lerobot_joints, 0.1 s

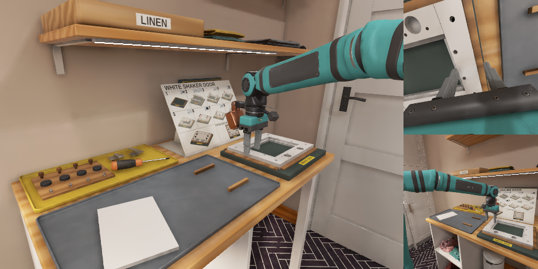R joints -10 0 104 0 76 -23, 641 101 60, 0 0 -100, -55 84 0, 53. Base. Camera -92 430 352, 94 -18 -30, -19 -98 1
{"j1.pos": -9.9, "j2.pos": 0.1, "j3.pos": 104.1, "j4.pos": -0.1, "j5.pos": 75.9, "j6.pos": -23.1, "grip.pos": 48, "forward.pos": 0.0, "left.pos": 0.0, "turn_left.pos": 0.0}

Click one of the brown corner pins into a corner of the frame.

{"j1.pos": -15.3, "j2.pos": 1.9, "j3.pos": 101.4, "j4.pos": 0.0, "j5.pos": 77.0, "j6.pos": -7.7, "grip.pos": 27, "forward.pos": -0.1, "left.pos": 0.2, "turn_left.pos": 0.0}
